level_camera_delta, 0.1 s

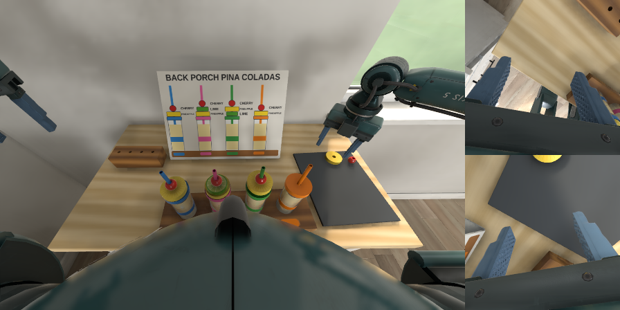R 307 346 323, 0 100 -1, 77 -1 -64, 69. L -412 201 233, 0 100 -1, 91 0 42, 71. Base. Head 0 50. Camera 470, 0 77 64, 100 0 0

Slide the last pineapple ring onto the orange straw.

R538530523500506500500 L500500500 B500500500
